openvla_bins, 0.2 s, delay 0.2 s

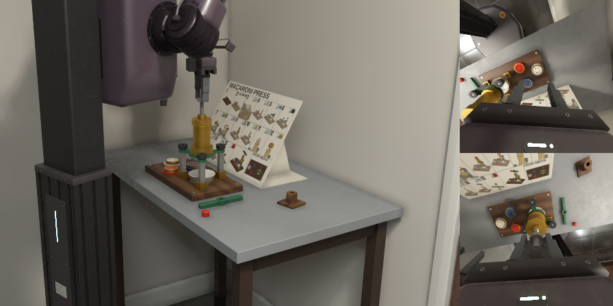R -83 -168 1739, -2 96 29, 42 27 -87, 37. L -215 -171 1901, -2 96 28, -7 -28 96, 47. Base. Camera 630, 2 -96 -29

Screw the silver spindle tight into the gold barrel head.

128 128 127 128 127 127 87 128 128 128 128 128 128 110 128 128 128
